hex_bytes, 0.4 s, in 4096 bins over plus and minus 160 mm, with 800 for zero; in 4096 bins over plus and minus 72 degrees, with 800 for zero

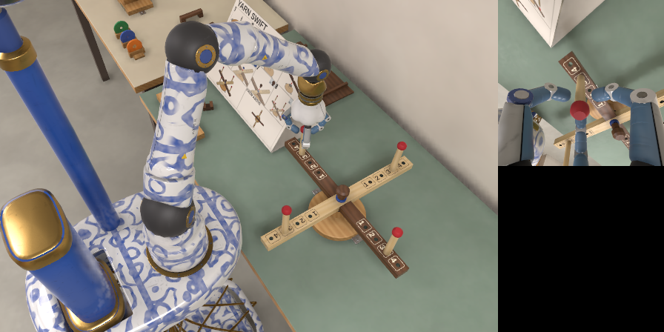R 131 935 775, -1 100 1, 83 2 -56, 34, tips 0 -25 132, 22 13 132, -22 12 133. Base. Camera 1103, -2 81 59, 100 2 0

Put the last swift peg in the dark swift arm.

7767BE4A380D8018018DA8007288AB8AF86489E75186A89E800800800
